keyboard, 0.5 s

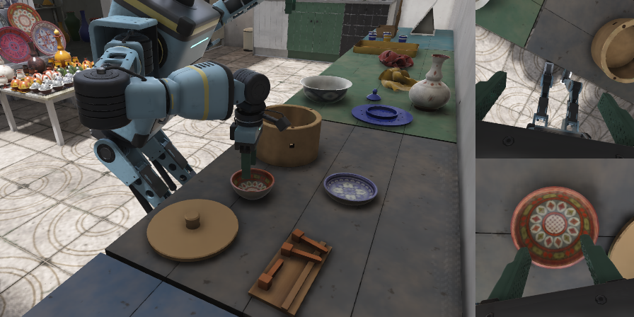R 24 437 756, 0 100 0, -23 0 -97, 60. L 171 111 1228, 0 100 0, -23 0 -97, 110. Base. Camera 514, -1 48 88, 100 1 0

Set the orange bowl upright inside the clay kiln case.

R> d8 f29 s4 q1 z18
